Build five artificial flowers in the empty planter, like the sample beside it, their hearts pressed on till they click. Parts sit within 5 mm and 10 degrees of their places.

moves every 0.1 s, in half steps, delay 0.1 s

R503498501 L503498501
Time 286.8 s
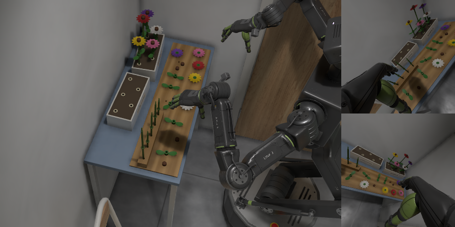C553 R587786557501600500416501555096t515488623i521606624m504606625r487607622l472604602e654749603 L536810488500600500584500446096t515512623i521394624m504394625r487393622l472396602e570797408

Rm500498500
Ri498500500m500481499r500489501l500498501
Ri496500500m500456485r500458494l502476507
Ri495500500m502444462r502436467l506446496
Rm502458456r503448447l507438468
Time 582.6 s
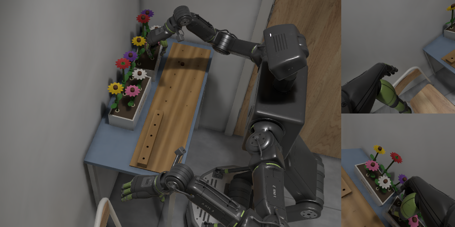C553 R506813569498600501400499492017t515524624i515569625m507544574r490540566l479539559e584814588 L494797391500600500597500474096t515512623i521394624m504394625r487393622l472396602e581764346

R568562559499492498500t499498501i499504501m500500501r500500501l500500501
R566564560500494500500
R563566562502494499500m500500501
R560566561502492499500t500498500
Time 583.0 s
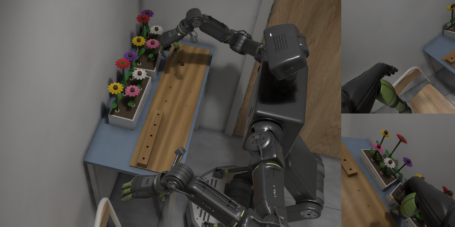C553 R520826581499600502401499487015t515526624i515568625m507543574r490540566l479539560e606819594 L494797391500600500597500474096t515512623i521394624m504394625r487393622l472396602e581764346

R556568562500492500500
R553570564500494500500r500500499
R546572565502494499500
R540570562502494499500e542512488
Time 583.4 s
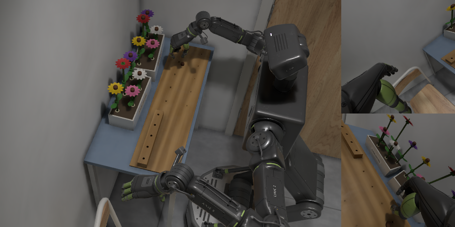C553 R532841594499600502402499482017t515524624i515569626m507544575r490540567l479539560e625820595 L495797391500600500597500474096t515512623i521394624m504394625r487393622l472396602e581764346

R531562556500494500500
R523552547500494500500
R515540535502496499500
R510530527502498499500
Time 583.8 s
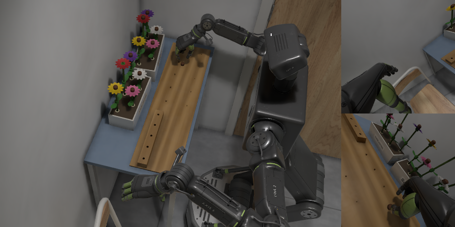C553 R539854607498600503403499477017t515524624i515569626m507544575r490540566l479539560e632823593 L495797391500600500597500474096t515512623i521394624m504394625r487393622l472396602e581764346

R507522519
R504514514500498500500
R503508508
R500504504
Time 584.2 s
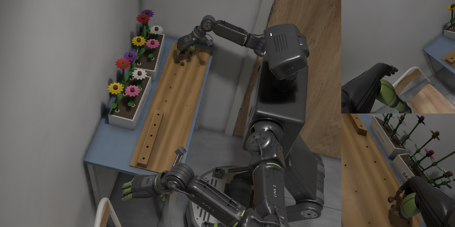C553 R540860612499600503403499476017t515524624i515569626m507544575r490540566l479539560e632823592 L495797391500600500597500474096t515512623i521394624m504394625r487393622l472396602e581764346

R501502502
hold
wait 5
R499498498
hold
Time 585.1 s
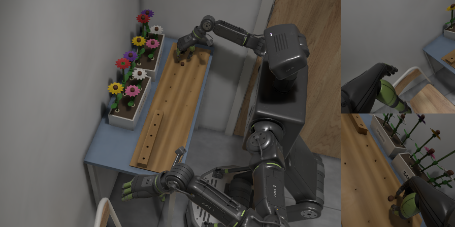C553 R540861612499600503403500476017t515524624i515569626m507544575r490540566l479539560e632823592 L495797391500600500597500474096t515512623i521394624m504394625r487393622l472396602e581764346

hold
hold
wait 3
R494512494
R489526490
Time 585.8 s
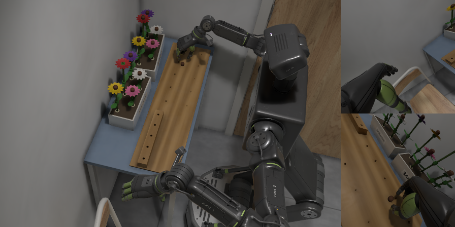C553 R540861612499600503403500476017t515524624i515569626m507544575r490540566l479539560e632823592 L495797391500600500597500474096t515512623i521394624m504394625r487393622l472396602e581764346

R491532494
R494528499t500505500i500494500
R498520501
R500510500500498500500t500505500i500494500
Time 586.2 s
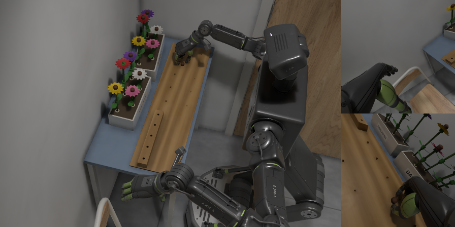C553 R538867611499600503403500476014t515526624i515567626m507543575r490540566l479539560e631826591 L495797391500600500597500474096t515512623i521394624m504394625r487393622l472396602e581764346

Rt500504500i501493500
Rt500504500i501494500
Rt500504500i501493500
Rt500502499i500495498l500500499
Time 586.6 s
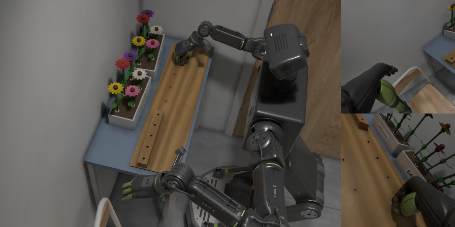C553 R538868611499600503403500475007t515530625i516561626m507543575r490540566l479539560e630826590 L495797391500600500597500474096t515512623i521394624m504394625r487393622l472396602e581764346

Rt500506498i501492497m500500497r500500498l500500498
Rt501507498r500500497l501500497
Rt501509498i501493498m500500497r500500497
R500500500t501509498m500500497r500500497l501501497
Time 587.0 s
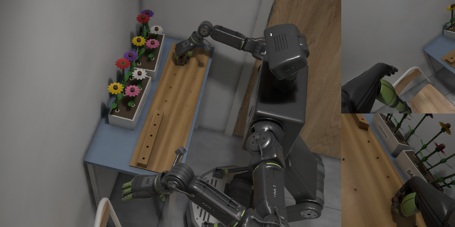C553 R538868611499600503403500475006t515530624i516559625m507544572r490540564l479539558e630826590 L495797391500600500597500474096t515512623i521394624m504394625r487393622l472396602e581764346

R500488500m500500497r500500497
R499468498t501508498m500500497r500500497l500500498
R492442495i501492498m500500497r500500497l500500498
R483418487
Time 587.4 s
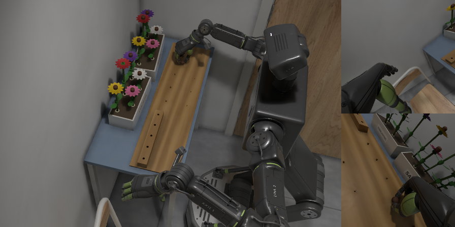C553 R538864610499600503403500475006t515531624i516560626m507544569r490540560l479540555e630825591 L495797391500600500597500474096t515512623i521394624m504394625r487393622l472396602e581764346

R472406478m500500497r500501498l500501498
R461406465
R450410456
R444416450500502500500m500501498r499501499l500501499
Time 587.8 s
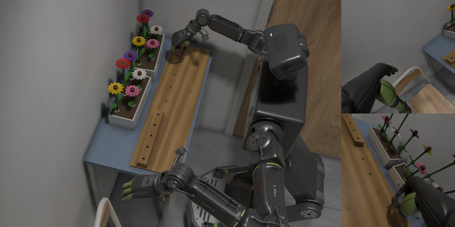C553 R531845604499600503403500475006t515530624i516559626m507544566r490541558l479541553e625820595 L495797391500600500597500474096t515512623i521394624m504394625r487393622l472396602e581764346

R441422448
R438426444500500500500
R435430442
R432434439
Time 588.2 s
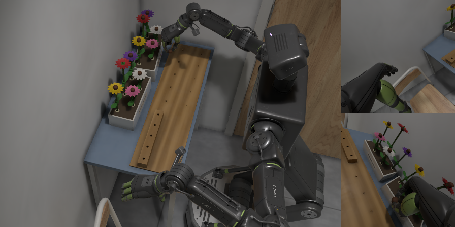C553 R518828593500600503403500475007t515530624i516559626m507545564r490541557l478542552e609816597 L495797391500600500597500474096t515512623i521394624m504394625r487393622l472396602e581764346

R432436439
R431438437
R431440437
R433442436501500502500
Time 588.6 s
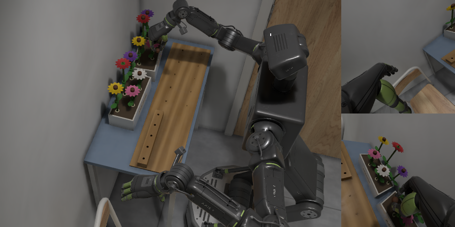C553 R503815579500600503403501475007t515530624i516559626m507545564r490541557l478542552e589812592 L494797391500600500597500474096t515512623i521394624m504394625r487393622l472396602e581764346

R432444434
R429448434
R430450435
R430450435
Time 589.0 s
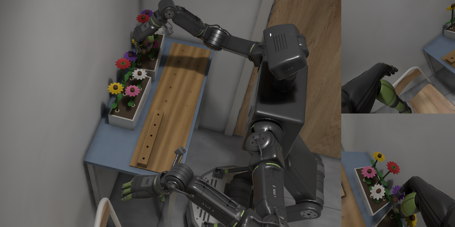C553 R488804565500600503403501475007t515530624i516559626m507545564r490541557l478542552e570803583 L494797391500600500597500474096t515512623i521394624m504394625r487393622l472396602e581764346

R436456441
R445464447
R454472458
R465478468
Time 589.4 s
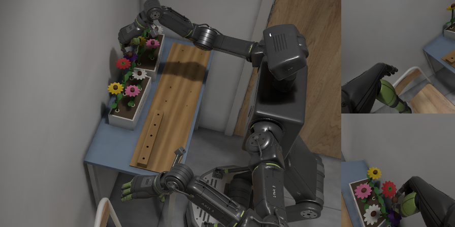C553 R474796552500600503403501475007t515530624i516559626m507545564r490541557l478542552e557793572 L494797390500600500597500474096t515512623i521394624m504394625r487393622l472396602e581764346

R476484477
R485488484
R492494491
R495496496
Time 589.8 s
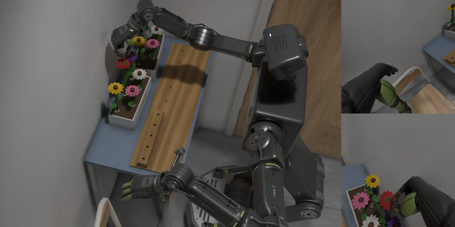C553 R469793547500600503403500475007t515530624i516559626m507545564r490541557l478542552e552788566 L494797391500600500597500474096t515512623i521394624m504394625r487393622l472396602e581764346

hold
hold
R503498501
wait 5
R505496504
hold
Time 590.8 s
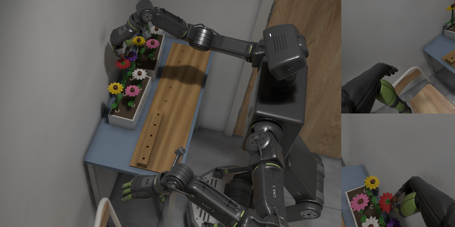C553 R468793547499600503403500475007t515530624i516559626m507545564r490541557l478542552e552787565 L494797391500600500597500474096t515512623i521394624m504394625r487393622l472396602e581764346

hold
hold
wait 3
R502514496501500494500
R501528494502500492500
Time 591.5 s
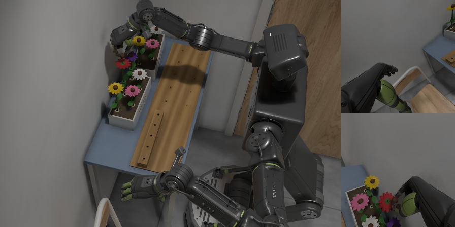C553 R468793547500600503403500475007t515530624i516559626m507545564r490541557l478542552e552787565 L494797391500600500597500474096t515512623i521394624m504394625r487393622l472396602e581764346

R501532494502500492500
R502524496501500494500
R503516498
R503510501
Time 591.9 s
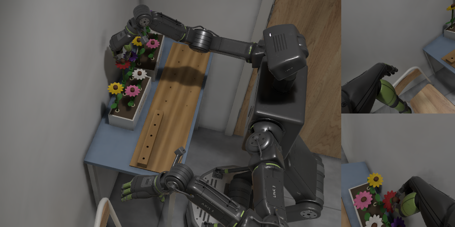C553 R468799546505600504403506475007t515530624i516559626m507545564r490541557l478542552e551789564 L494797390500600500597500474096t515512623i521394624m504394625r487393622l472396602e581764346

hold
hold
hold
R503500501t502518494i503483494m500499501r500501501l501499501
R503502501t502519494i503482493r500500501
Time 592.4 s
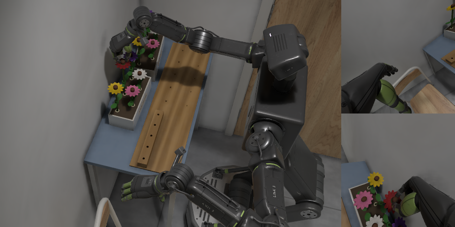C553 R468801546505600504403506475007t515531624i516559626m507545564r490542557l478542552e551790564 L494797391500600500597500474096t515512623i521394624m504394625r487393622l472396602e581764346

Rt501506498i501494498m500500501l500500501
Rt500498500i500502500m500501499r500500499l500501499
Rt500496500i500504500r500500499
Rt500495500i499506500
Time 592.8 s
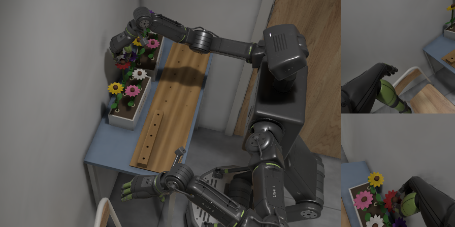C553 R468801545505600504403506475007t516530624i516560626m507545565r490542558l478541553e551790564 L494797391500600500597500474096t515512623i521394624m504394625r487393622l472396602e581764346

Rt500494500i499508499m500500502r500500502l500499501
Rt500498500i500505500m500498507l501498505
Rt500501500i500502500m499499505r500499506l500499504
R504496502l500500502
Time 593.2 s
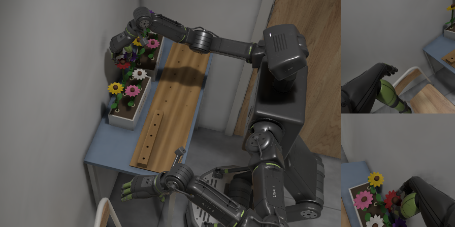C553 R468801546505600504403506475017t515524624i515567625m507544567r490541559l478541554e551790564 L494797391500600500597500474096t515512623i521394624m504394625r487393622l472396602e581764346

R506488501499500506500m500500502r500500504l500500502
R507480500499500510500m500500502r500500502
R508480502498500508500m500500502r500500502
R507486503499500506500m500500502l500500502
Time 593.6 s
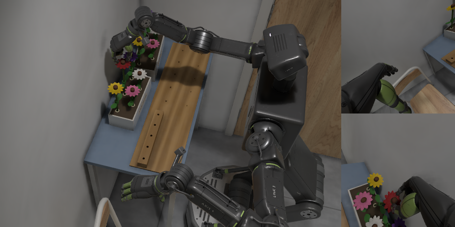C553 R469799545502600504403503475014t516526624i515568626m507544571r490541564l478540557e552791565 L494797391500600500597500474096t515512623i521394624m504394625r487393622l472396602e581764346

R503492501m500500502
R503496501m500500502r500500501
Rm500500502l501499501
Rt499504500i500494500
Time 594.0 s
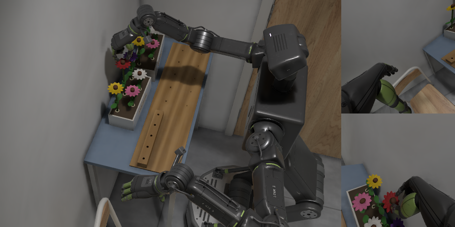C553 R469797545499600504403500475014t516526624i515568626m506543573r490541566l478540559e552791565 L494797391500600500597500474096t515512623i521394624m504394625r487393622l472396602e581764346

hold
Rt499504500i500494500
Rt500504500i501494500
Ri501494500
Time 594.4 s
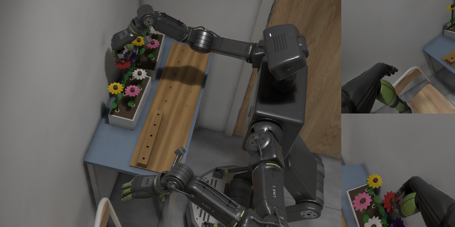C553 R469797545499600504403500475006t515531624i515561626m507543574r490540566l479539560e553791566 L494797391500600500597500474096t515512623i521394624m504394625r487393622l472396602e581764346

Rt501504500i501494500
R503498501t500504500i500494500
Rt500504500i500494499
Rt500504500
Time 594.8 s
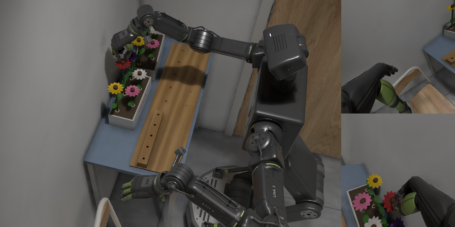C553 R469797545499600504403500475000t515535624i516555626m507543574r490540566l479539560e553791566 L494797391500600500597500474096t515512623i521394624m504394625r487393622l472396602e581764346

Rt500504500
R503500501t500504500i500499500
R503506501t500505500
R503514501t500503500i500499500
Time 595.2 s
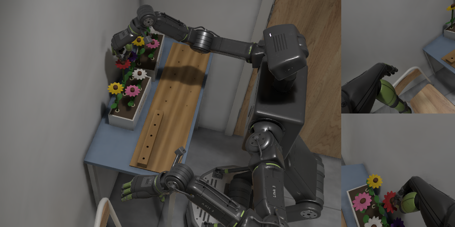C553 R469798545499600504403500475000t515539625i517552626m507543574r490540566l479539560e553791566 L494797391500600500597500474096t515512623i521394624m504394625r487393622l472396602e581764346

R502518503t501511496i502489496m500500499r500500499l500500499
R502522503500500500500t503527488i505474487m500500497r500500497l500500497
R502526503t502521491i504479491
R503530505t502515494i503486494m500500497r500500497
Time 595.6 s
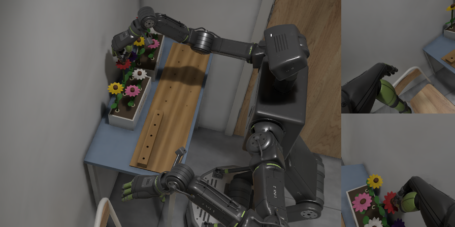C553 R469799545497600503403498475000t515540625i517550625m507543572r490540564l478539558e553793566 L495797390500600500597500474096t515512623i521394624m504394625r487393622l472396602e581764346

R502532506t501509497i501492497m500500497r500501498l500501498
Rt500508497i500493497m500500499l501501499
Rt499509497
R500530507r500500501l501500501
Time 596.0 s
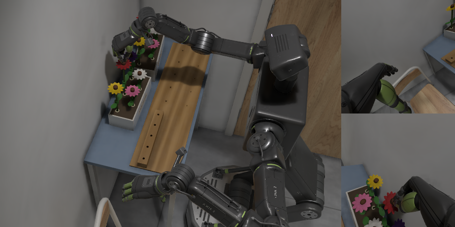C553 R469799545497600503403498475000t514539624i517550625m507543570r490541562l479540556e553793566 L495797390500600500597500474096t515512623i521394624m504394625r487393622l472396602e581764346

R502518506m500500501
R502508506i501493498
R500498507t502504499i500499500m500500502l500500501
R503490508t501493500i499510501m500500503r500500502l500500502
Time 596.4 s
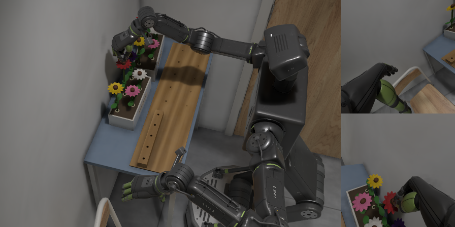C553 R469799545498600504403499475000t514540624i517550625m507543570r490541563l479540557e553793566 L495797391500600500597500474096t515512623i521394624m504394625r487393622l472396602e581764346

R504486507t501486500i498519501m500500503r500499503
R505484508i497520501r500500502
Rt500491500i499513499m500500501r500499501l500499501
Ri500503498r500500501
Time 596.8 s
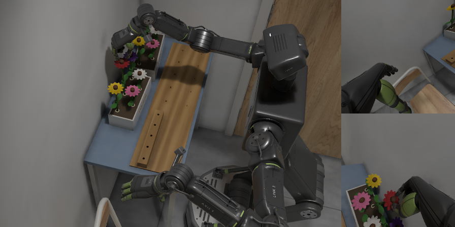C553 R469797547499600504403500475013t515527624i515568627m507543574r490541565l479540559e553791566 L494797391500600500597500474096t515512623i521394624m504394625r487393622l472396602e581764346

hold
hold
hold
hold
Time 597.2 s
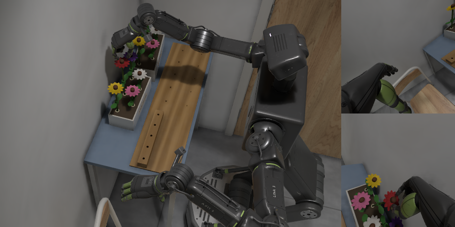C553 R469797547499600504403500475015t515525624i516568625m507543574r490540566l479539559e553791566 L494797391500600500597500474096t515512623i521394624m504394625r487393622l472396602e581764346

hold
R498508501
R492520503t500506500i500497500
R494522502
R499516503i500497500
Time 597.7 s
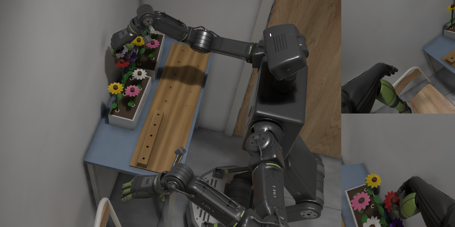C553 R468799547499600504403500475014t515526624i516567625m507543574r490540566l479539559e553791566 L494797391500600500597500474096t515512623i521394624m504394625r487393622l472396602e581764346

Rt500504500i500496500
R504500502t500504500
Rt500504500i500496500
Rt500501500i500499500
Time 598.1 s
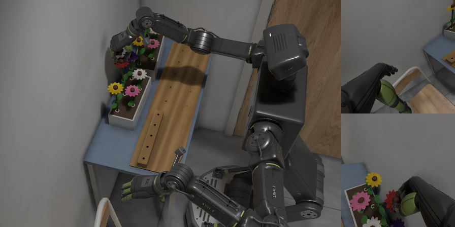C553 R468801547499600504403500475006t515532625i516564625m507543574r490540566l479539559e553793566 L494797391500600500597500474096t515512623i521394624m504394625r487393622l472396602e581764346

R506494498t500502499i500498499m500500499r500500498l500500499
R510492496t500504499i500496499m500500498r500500497l500500498
R510490496m500500497
R508492497
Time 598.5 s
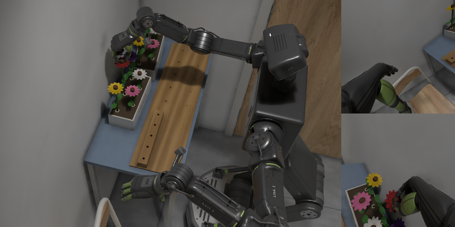C553 R469800546499600504403500475005t515533625i515563625m507544572r490540564l478539558e553793566 L494797391500600500597500474096t515512623i521394624m504394625r487393622l472396602e581764346

R506492498r500500499l501501499
hold
Rm500500499
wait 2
R504502500
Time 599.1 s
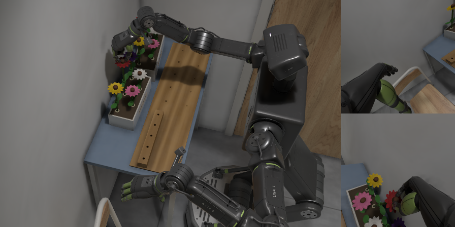C553 R469799546499600504403500475005t515533625i515562625m507544570r490540563l479540557e553793566 L494797391500600500597500474096t515512623i521394624m504394625r487393622l472396602e581764346

R505506497
hold
hold
hold
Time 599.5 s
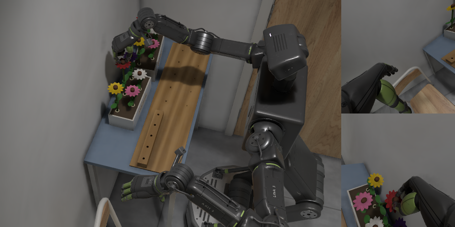C553 R469800545499600504403500475005t515533625i515563626m507544570r490540563l479540557e553794566 L494797391500600500597500474096t515512623i521394624m504394625r487393622l472396602e581764346

Rt500502500i500498500
Rt500499500i500499500
Rt500498500i500502500
Rt500496500i500505500
Rt500492500i500507500m500500501r500500501l500500501
Rt500494500i500504500m500500502r500500502l500500502
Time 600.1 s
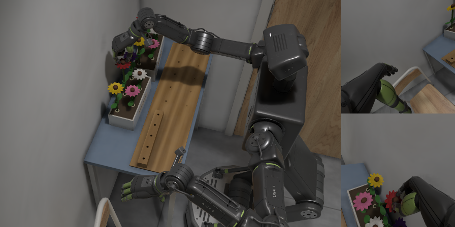C553 R469800545499600504403500475009t515530625i515565626m507544570r490540563l479540557e553794566 L494797391500600500597500474096t515512623i521394624m504394625r487393622l472396602e581764346

hold
Rm500500502r500500502
Rm499500502l500499501
hold
R504490502t500490500i500510500
R503472501t500484500i500516500m500500501
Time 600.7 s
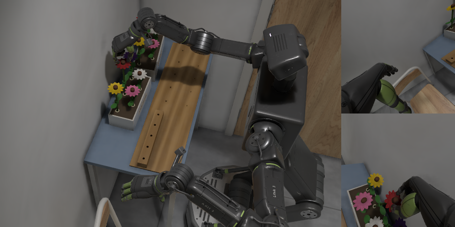C553 R469800545499600504403500475016t515525625i515568626m506543573r490540566l479539559e553794566 L494797391500600500597500474096t515512623i521394624m504394625r487393622l472396602e581764346

R515456505
R534450516497502499500
R557456530
R576468542497500499500
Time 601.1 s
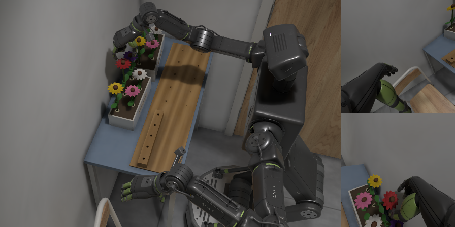C553 R472793546499600503403500475038t515510625i515584626m506543574r490540566l479539559e553790567 L494797390500600500597500474096t515512623i521394624m504394625r487393622l472396602e581764346

R580480544
R571488540496500498500
R555492531e535500544
R543494523497500499500e536490546
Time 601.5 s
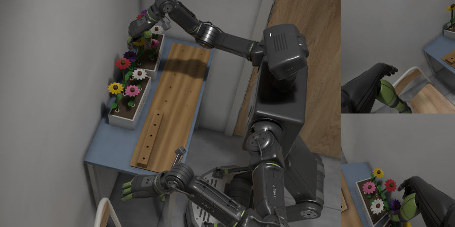C553 R488788555499600501403500476040t515509625i515584626m506543574r490540566l479539559e560794577 L495797391500600500597500474096t515512623i521394624m504394625r487393622l472396602e581764346

R534494516e530490536
R525498513e523494525
R518498510e515496516
R512498507
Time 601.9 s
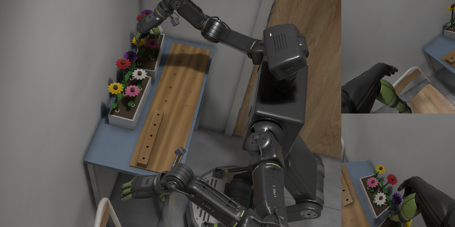C553 R495787558499600500403499476040t515509625i515584626m506543574r490540566l479539559e567792585 L494797391500600500597500474096t515512623i521394624m504394625r487393622l472396602e581764346

hold
hold
hold
hold
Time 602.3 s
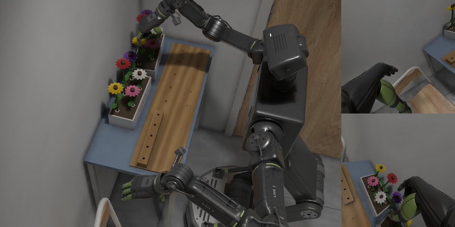C553 R496787559500600500403500476040t515509625i515584626m506543574r490540566l479539559e568792586 L494797391500600500597500474096t515512623i521394624m504394625r487393622l472396602e581764346

hold
hold
hold
hold
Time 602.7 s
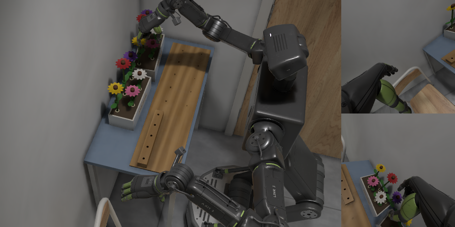C553 R496787559500600500403500476040t515509625i515584626m506543574r490540566l479539559e568792586 L494797391500600500597500474096t515512623i521394624m504394625r487393622l472396602e581764346

hold
hold
hold
hold
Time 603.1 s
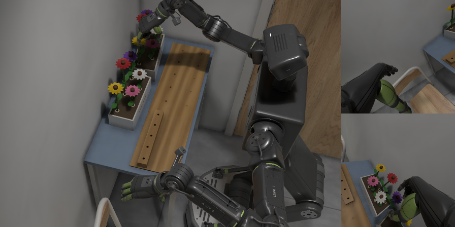C553 R496787559500600500403500476040t515509625i515584626m506543574r490540566l479539559e568792586 L494797391500600500597500474096t515512623i521394624m504394625r487393622l472396602e581764346

done
